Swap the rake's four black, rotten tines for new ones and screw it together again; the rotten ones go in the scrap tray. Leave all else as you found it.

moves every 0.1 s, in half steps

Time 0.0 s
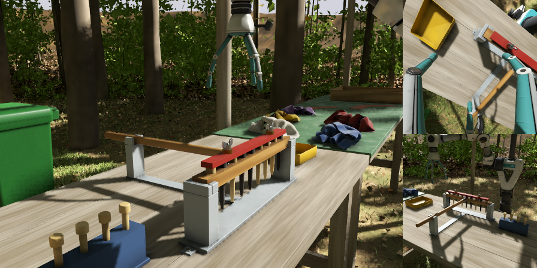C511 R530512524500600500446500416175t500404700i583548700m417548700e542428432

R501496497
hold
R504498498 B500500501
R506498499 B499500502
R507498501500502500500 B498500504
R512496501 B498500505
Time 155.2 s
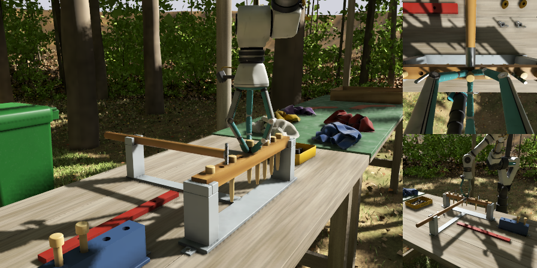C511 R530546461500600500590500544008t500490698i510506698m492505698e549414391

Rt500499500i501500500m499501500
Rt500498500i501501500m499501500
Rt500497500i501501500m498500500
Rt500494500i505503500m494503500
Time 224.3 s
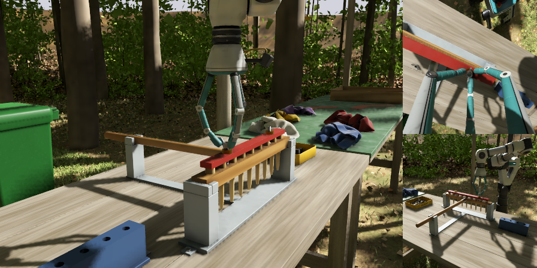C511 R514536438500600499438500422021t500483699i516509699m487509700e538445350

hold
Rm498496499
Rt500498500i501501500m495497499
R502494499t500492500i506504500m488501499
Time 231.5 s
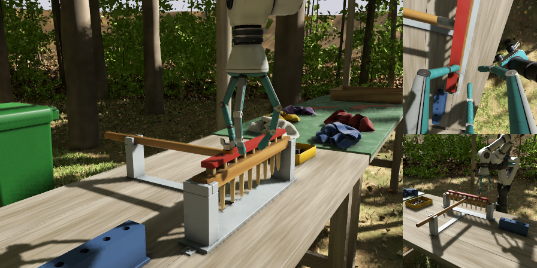C511 R523536429500600500563500422049t500469700i526515699m473515699e559415358

R451500493500476500500
R466498517500476500500t500501500
R482498534500478500500t500496501
R490492533498484501500t500495501
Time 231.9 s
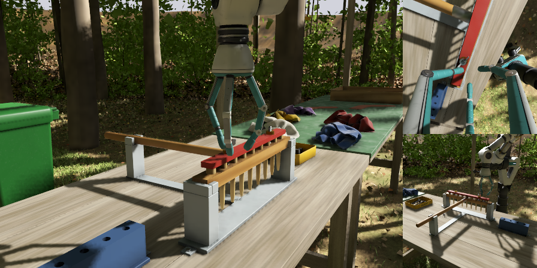C511 R516536429500600500572500431044t500475698i526515699m473515699e558415362

R494486522t500494501
R495476519t500493501
R495470524t500494501
R494486531t500495501
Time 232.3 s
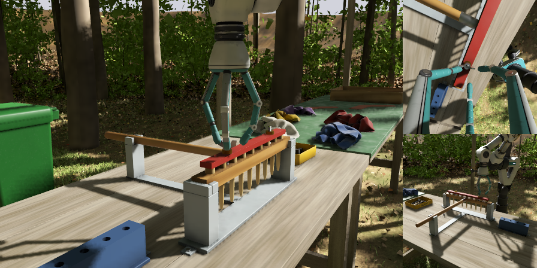C511 R515534433500600500575500434048t500470699i526515699m473515699e557414366

R497508532
R500518524
Rt500501500
R502504504t500502499
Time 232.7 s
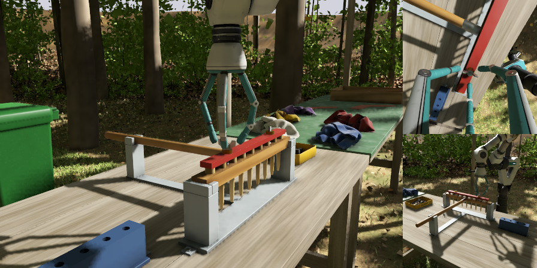C511 R514535438500600499575499434050t500467700i526515699m473515699e554414369

Rt500503499
Rt500502500
hold
R502498499500502500500t500501500i498499500m501500500
R499496503502512499500t500507500i493496500m506497500
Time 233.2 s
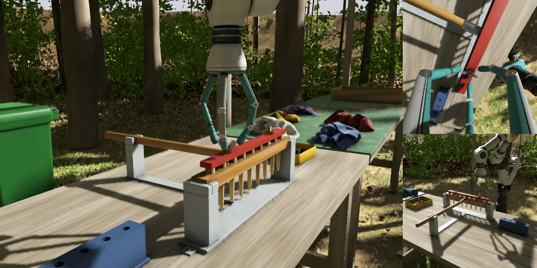C511 R514536438500600500575500434048t500470700i526515699m473515699e554414369

R493494510502524499500t500511500i490495500m510495500
R493494510502534499500t500505500i496498500m509495500
R497496508501542502500t500505500i496498500m503498500
R503496503501554502500t500503499i497498499m501499499
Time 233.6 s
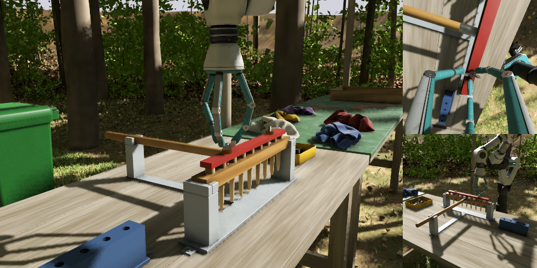C511 R513535439501600500566500425029t500478700i518511699m483510699e552417368

R508498503500572500500t500511497i488493496m509494497e475530483
R510498502500600500500t500502500i498498500m502499500
R512498501500626500500t500507498i491495497m510494497
R513498499500644500500t500495502i506504503m496503502e461560460
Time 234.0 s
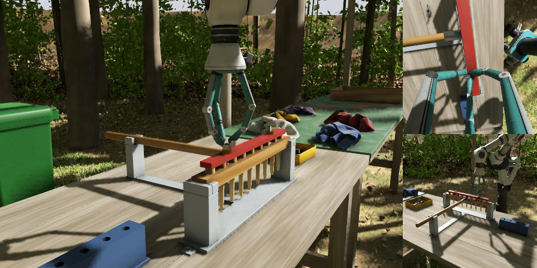C511 R513535440500600500522500402015t500485698i511506697m487507698e548422363

R514498496500652500500i507505503e462562462
R515498495500656500500m495502502e465562465
R515498494500658500500i508507502e465566465
R510498489500660500500i504505501e469564468
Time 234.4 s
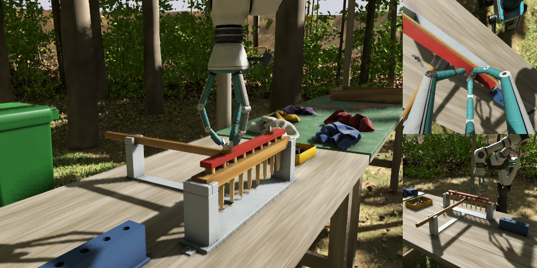C511 R515535440501600500443500418025t500481700i516507699m483511700e543432356

R508498488500660500500i503505501e471562469
R507498486500660500500m500499500e475560472
R505498487500658500500i501505501m501499500e475560474
R501498488500650500500i500504501e477558477
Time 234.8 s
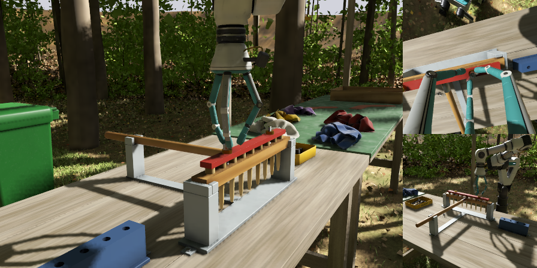C511 R516535438500600500401500489027t500481700i519509700m482510700e540441351

R500498489500642500500i499504500e478556484
R498498490500628500500i498504500m502499499e483546486
R499498492500614500500i498505500m502498499
R499496494500598500500i498505500
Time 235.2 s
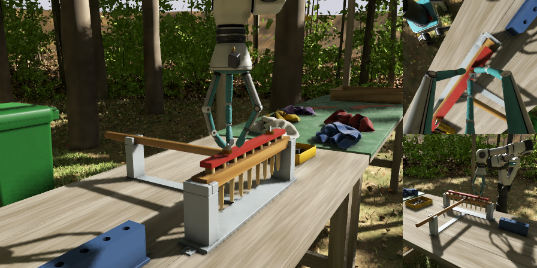C511 R516535436500600500417500556028t500481700i519508700m482512700e538448347

R498498495500586500500i497506500
R498498496500574500500i496506500m503496499
R498498496500562500500m503495499
R501496497500542500500i495508500m504493499e494512501
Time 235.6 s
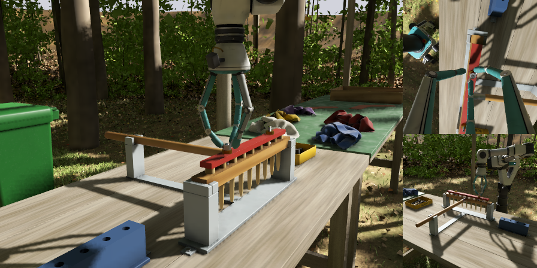C511 R515535436500600500448501585028t500481700i519507700m482513700e536453346

R502496499500522500500
R505498502501484502500i494509499m504491498
R508498503501448502500i494510499m505490498
R509492505500428500500m505490497e505474511
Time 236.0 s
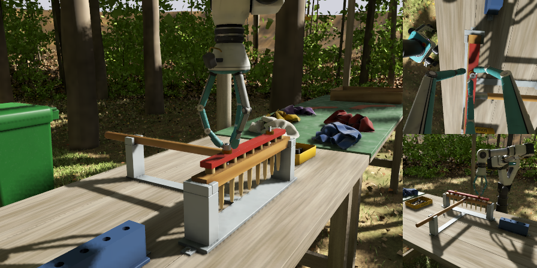C511 R515535436500600500447500585027t500481700i518508700m482512700e536453346

R508484503500428500500i493510500m505491498e507466516
R505464502500448500500i493508499
R504442500i494506499m505493498
R504436498i495504499
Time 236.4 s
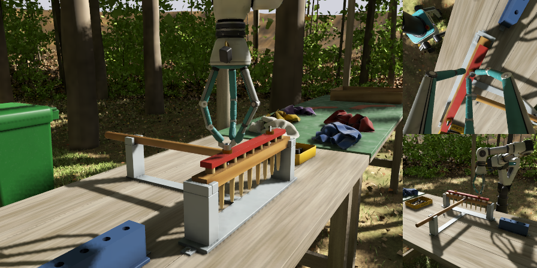C511 R516531436500600500423500564023t500481700i514515699m486504699e538447347

R504444498i499499500m500502500
R504464498i504494500m497506501
Ri504494501
R504490498i503496500m497504501
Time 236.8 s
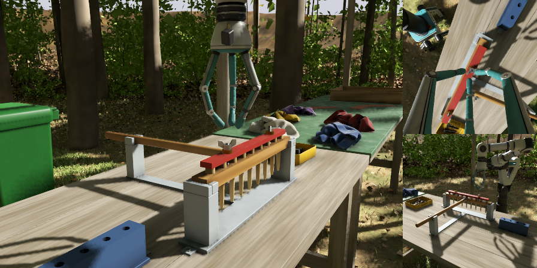C511 R516525436500600500422500563024t500481700i515512699m485508699e540445347

hold
hold
hold
R501502523500476500500t500495500i505502500m496503500
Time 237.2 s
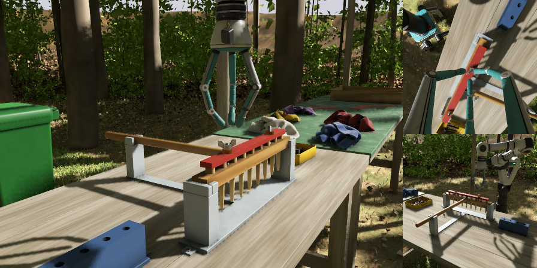C511 R516524437500600500422500563025t500481700i516510699m483510699e540445347

R503506551500452500500t500494500i506502500m495503500e480476559
R503514586500420500500t500495500i505502500e472462595
R504520614498396501500e469454623
R505532631500376500500e470454642
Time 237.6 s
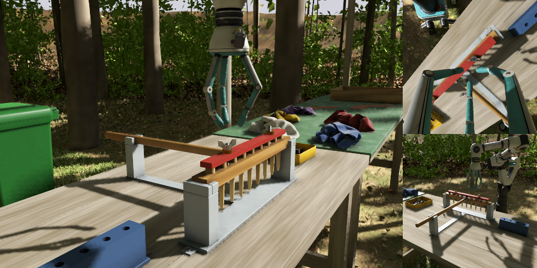C511 R516527450500600499403501525037t500475700i522512699m479512699e537440358

R504540640501366502500e475458657
R503548643501358502500e483462667
R503550643501356502500e493468673
R504550638501360502500
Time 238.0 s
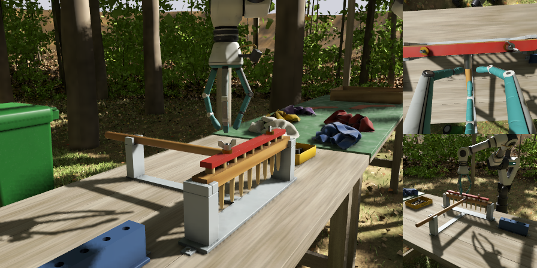C511 R516535472501600499412500453037t500475700i522512699m479512699e534433383

R504550629501368502500
R504558609501378502500
R504568594501386502500
R505586585501380502500e519514638
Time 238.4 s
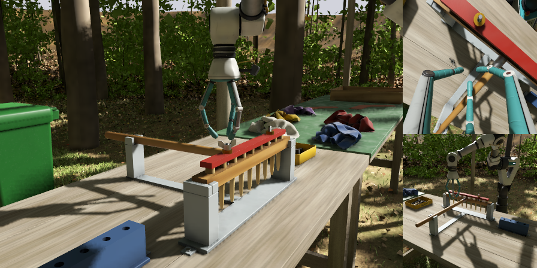C511 R516544490501600498459499409037t500475700i522512699m479512699e535431406

R503602586502370504500
R505614585502364504500
R504618579502368504500
R503602562503392501500
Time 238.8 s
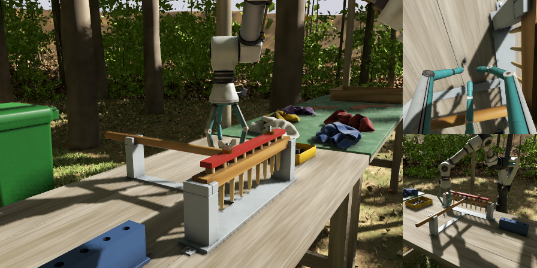C511 R517562503501600499528499404037t500475700i522512699m479512699e539435428

R501580543503422501500
R502550525503454501500
hold
R502508504501490502500
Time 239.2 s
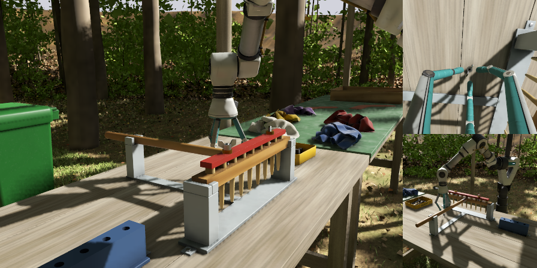C511 R516571508501600500552499415037t500475700i522512699m479512699e542439439

hold
hold
hold
R502520499
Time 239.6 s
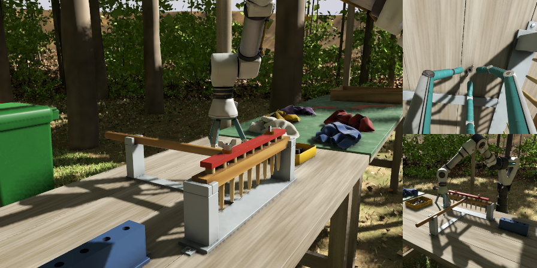C511 R516571508500600500553500415037t500475700i522512699m479512699e542440439

R502540499501500502500
R502552499
R502546499
R504528498
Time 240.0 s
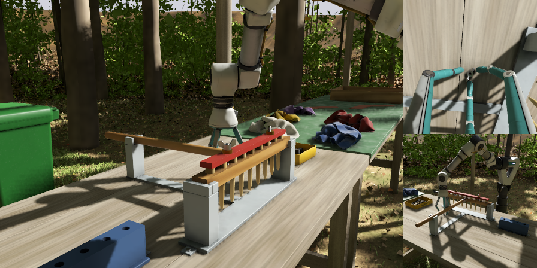C511 R516579508500600500553500415037t500475700i522512699m479512699e542443442

R503514497
hold
R504500498
hold
hold
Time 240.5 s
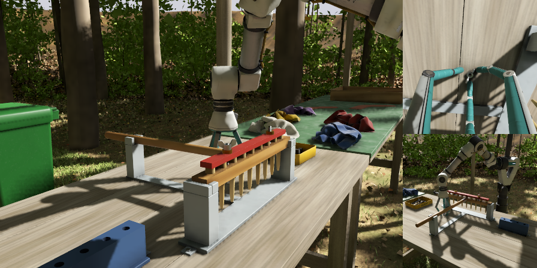C511 R516580508500600500553500415037t500475700i522512699m479512699e542444443

Rt500503500i498499500m502499500
Rt500505500i496498500m504498500
Rt500505500
R504496498500502500500t500505500i496498500m504498500
Rt500505500i496498500m504497500
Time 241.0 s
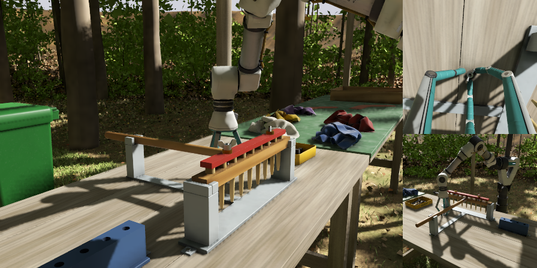C511 R516580508500600500553500415027t500481700i518510699m483510699e542444443

Rt500505500i496498500m504497500
Rt500505500i496498500m504498500
Rt500505500i496498500m504498500
Rt500502500i496498500m504498500
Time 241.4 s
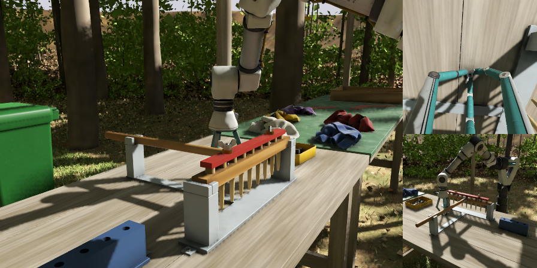C511 R516580508500600500552500415016t500487700i513508699m487508700e541444443

R502496499t500500499i496497500m500499500
R502486499i496497500
R504474498500498500500t500504499i498498499m503498499
R508448494500492500500t500510497i493495496m511494496
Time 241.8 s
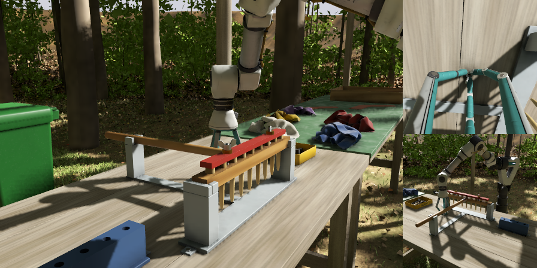C511 R516579508500600500553500415015t500486699i510506700m487508700e542444443

R514422487500484500500t500512496i490494495m515491494
R529394476500476500500
R542376466500472500500t500510497
R555366456500468500500m512490495
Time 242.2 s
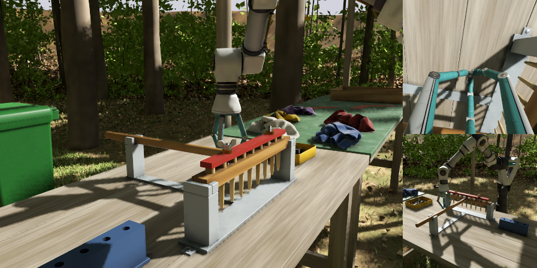C511 R519565506500600500561500421012t500489699i510506699m489508699e545433437

R562364451500466500500i490495496
R565364450500466500500
R567368449499466498500i489494496m513489494e566414441
R567376449499468498500t500511496i487493495m515488493e552430434
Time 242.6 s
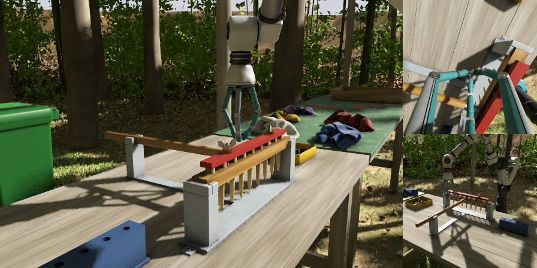C511 R528545498499600501575501433012t500489699i509506699m489508699e555417426

R567390449499470498500t500512496m516487493e536446428
R566414447499474498500t500513496i486493495m517487493e513466425
R565436448499478498500e507476431
R562456451499482498500e500486441
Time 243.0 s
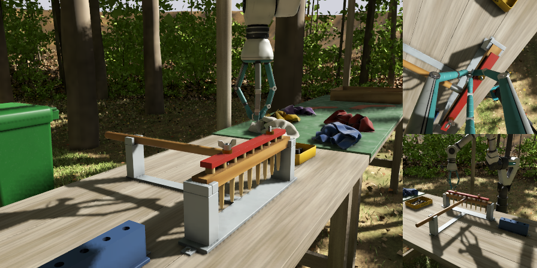C511 R538530490500600501584500445011t500489699i509506699m489507699e561408413

R556470458498486501500e494494450
R539480470
R524488481
R511494491499498498500
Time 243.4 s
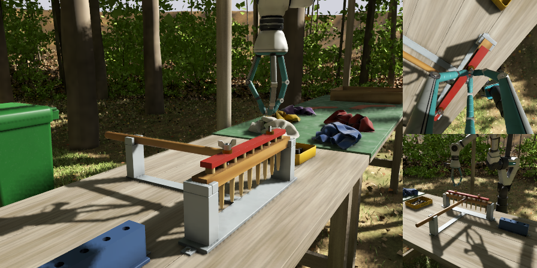C511 R545526485499600500587500450011t500489699i509506699m489507700e561407406

hold
hold
hold
hold
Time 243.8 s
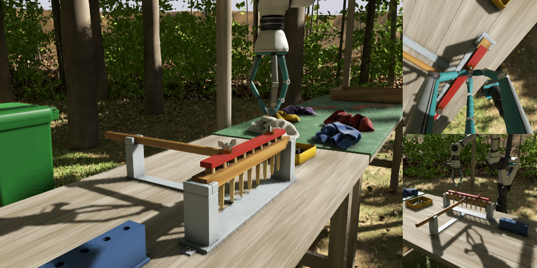C511 R546526485500600500587500451011t500489699i509506699m489507700e560407405

hold
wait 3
R504514500501500502500
R504530500
R504540500
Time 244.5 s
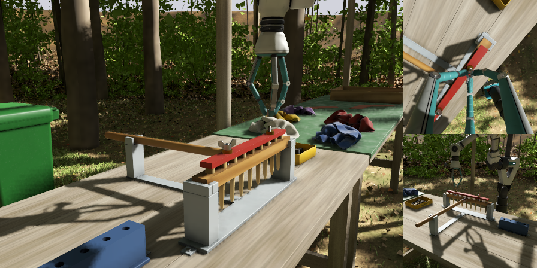C511 R546528485500600500587500451011t500489699i509506699m489507700e560407406

R504540500
R504532498
R504522498
R502514499
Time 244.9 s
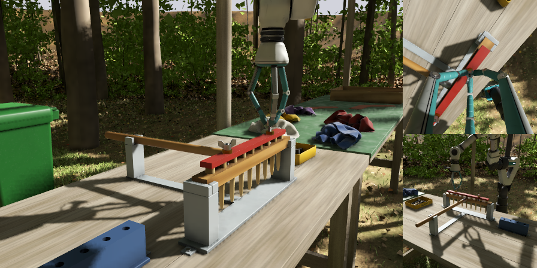C511 R546534485500600500587500451011t500489699i509506699m489507700e560408409

Rt499512496i488494495m517487492
hold
hold
hold
R503498497t500506498i494497498m509493496
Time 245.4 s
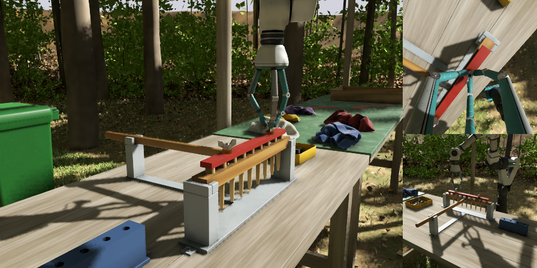C511 R546535485500600500587500451011t500489699i509507699m489507700e559408410

R503500497t500499500i499500500m500500501
R503502497501502502500i501500500m499500500
R503502497501504502500t500499500i501501500m499501500
R503502497500518500500t500498500i502501500m498501499
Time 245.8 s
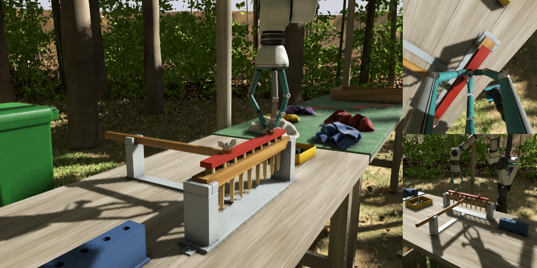C511 R546535485499600500587501450015t500487699i510508699m487509700e560408410

R501500497500534500500t500497500i502501500m497501500
R501498497500558500500t500496500i503501500m496501500
R501498497500582500500t500498500
R503498497500612500500
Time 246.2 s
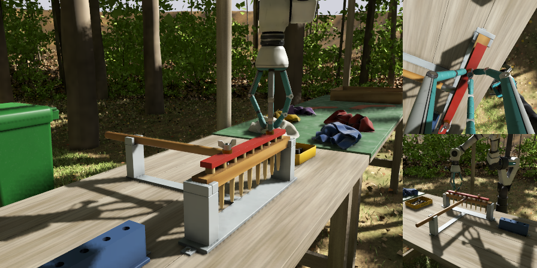C511 R546536485500600500571500430022t500483699i514509699m485512700e555411407

R501498497500636500500m497498500
R499496498500652500500
R500496500502658499500m496497500e420578472
R501496502502662499500
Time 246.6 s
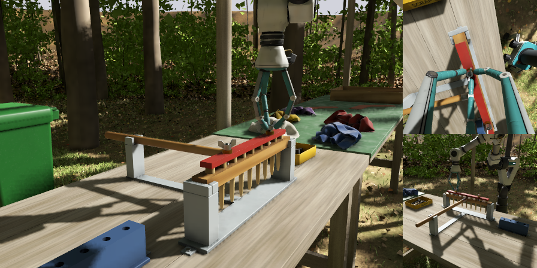C511 R546536484500600500504500400022t500483699i514509699m485512699e542421401

R503498501500656500500m496496500
R503498501501616502500
hold
hold
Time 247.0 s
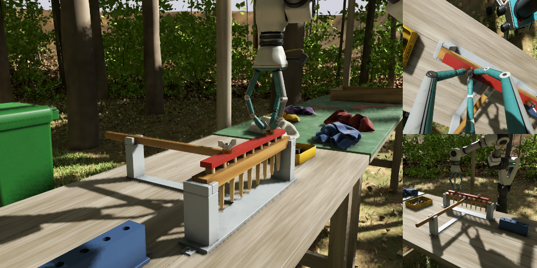C511 R545536485501600501440501420023t500483699i514509699m484511699e534431397

R504498498500510500500
R504498498
Rm497497501
hold
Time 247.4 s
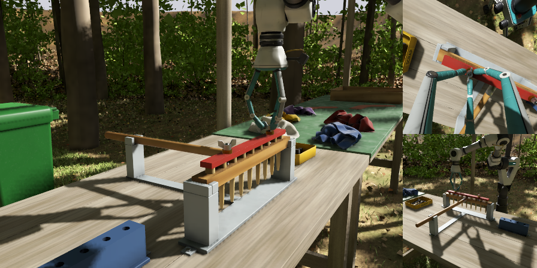C511 R546536485501600500436501423023t500483699i514509699m483510699e534432397

Rt500497500i502501500m496498501
R503494501t500491500i508504500m490501500
R503490501t500487500i511506500m486504499
R505490496i510505500m487505499
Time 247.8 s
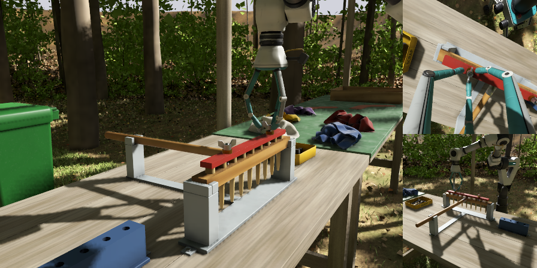C511 R546535485501600501437501423040t500474699i521513699m474511700e534431397

R509492490m498504499
R507496477m504502500
R505496467m505500500
R500496461
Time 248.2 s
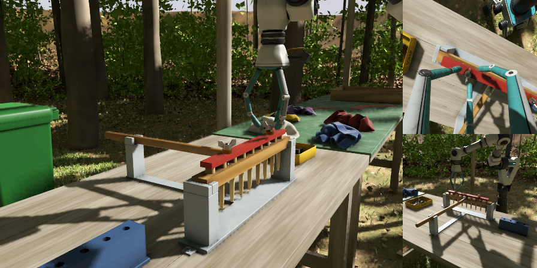C511 R546535483501600500436501423049t500470699i526516699m472516699e534431395

R494498457
R488498457500494500500
R483498457500488500500
R475498463500482500500
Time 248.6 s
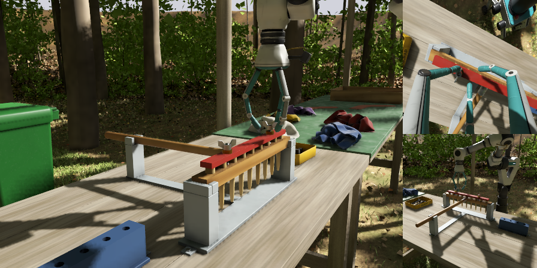C511 R545535476501600501438501421051t500467700i526516699m473515699e534431388

R468498472500480500500t500504500
R464498487498478501500e503498501
R465498504498478501500t500506499e501498517
R472498521498478501500t500505499e500496535
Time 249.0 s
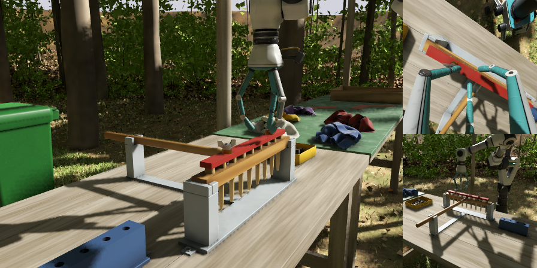C511 R540535473501600501447501415049t500469700i526516699m473515699e535430386

R484498533500478500500
R500498539501478502500
R518498540501476502500
R535498530501478502500t500497501
